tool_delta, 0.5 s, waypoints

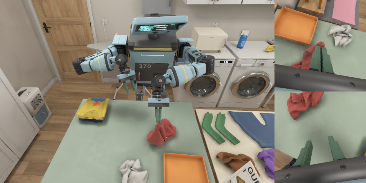R -50 640 819, 27 86 -43, -85 1 -52, 39. L 105 641 555, -2 74 -67, -100 1 3, 2. Base. Camera 869, -1 62 78, 100 1 0

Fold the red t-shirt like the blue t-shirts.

R496479520494496509500 L500518553497507504498 B500500500
